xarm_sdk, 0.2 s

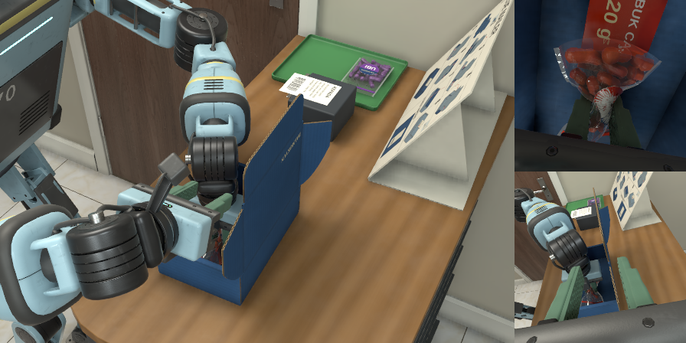R 627 -195 318, 1 91 -41, 100 -1 0, 40. L 548 -36 21, 0 1 -100, 100 1 0, 19. Base. Camera 955 -709 923, -33 66 -68, 90 44 0
right.set_servo_cartesian([627.2, -194.6, 318.2, -180.0, -65.9, 89.2])
right.set_gripper_position(309)
left.set_servo_cartesian([547.8, -35.6, 20.7, 180.0, -0.7, 90.6])
left.set_gripper_position(150)
base.move(0.0, 0.0, 0.0)

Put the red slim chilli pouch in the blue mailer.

right.set_servo_cartesian([627.3, -194.5, 318.2, -179.9, -65.9, 89.2])
left.set_servo_cartesian([547.8, -35.6, 19.7, 180.0, -0.7, 90.1])
left.set_gripper_position(459)
base.move(-0.1, -0.1, 0.0)
